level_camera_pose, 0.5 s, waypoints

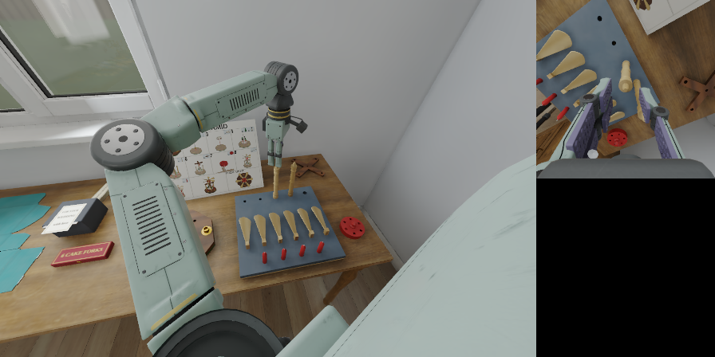R 31 368 501, 0 100 -1, 34 1 94, 36. Base. Head -35 43. Camera 598, 0 68 73, 100 0 0
R508592375500600499534501594036 B500500500 E500500

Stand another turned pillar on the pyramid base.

R508607375500600500534500594036
